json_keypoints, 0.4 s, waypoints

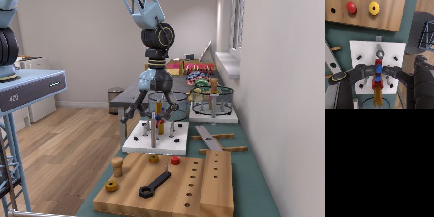R 548 141 113, -5 -1 -100, -100 -4 6, 12, tips 0 -20 157, 30 103 173, 0 15 160, -30 95 176. Camera 731 -689 406, -18 94 -29, 98 18 -1
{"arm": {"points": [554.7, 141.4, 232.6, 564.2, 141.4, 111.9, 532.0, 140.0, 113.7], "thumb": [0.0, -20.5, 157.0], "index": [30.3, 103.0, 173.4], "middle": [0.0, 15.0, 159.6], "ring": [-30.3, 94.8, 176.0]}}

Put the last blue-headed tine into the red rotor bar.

{"arm": {"points": [555.7, 140.8, 216.9, 565.3, 141.6, 96.0, 531.1, 140.1, 98.2], "thumb": [0.0, -21.5, 157.0], "index": [30.3, 103.1, 172.9], "middle": [0.0, 16.1, 159.7], "ring": [-30.3, 95.4, 175.9]}}
